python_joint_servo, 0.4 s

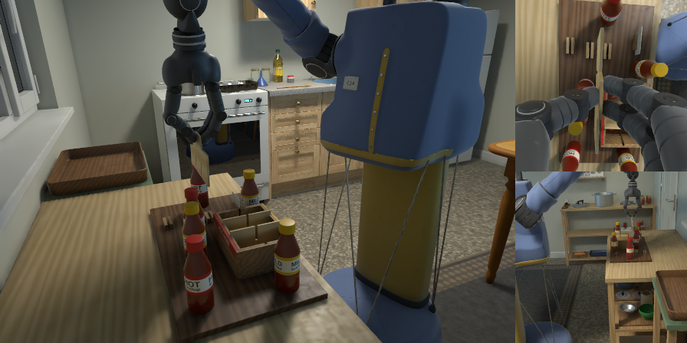R joints 131 5 -126 91 -75 43 1, 759 -6 265, -10 -20 -98, -95 31 4, 0, tips 0 -11 175, 15 9 177, -15 9 177. Torso joints 587. Base. Camera 1108 639 443, -58 -74 -35, -78 63 -3
arm.servo_j([2.285, 0.087, -2.192, 1.589, -1.306, 0.754, 0.025])
arm.gripper.move(0.000)
arm.move_thumb(0.000, -0.011, 0.175)
arm.move_index(0.015, 0.009, 0.177)
arm.move_middle(-0.015, 0.009, 0.177)
torso.move(0.587)
base.move(0.000, 0.000, 0.000)

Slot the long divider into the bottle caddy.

arm.servo_j([2.266, -0.010, -2.165, 1.604, -1.213, 0.772, 0.195])
arm.move_thumb(0.000, 0.005, 0.168)
arm.move_index(0.015, -0.004, 0.171)
arm.move_middle(-0.015, -0.004, 0.171)
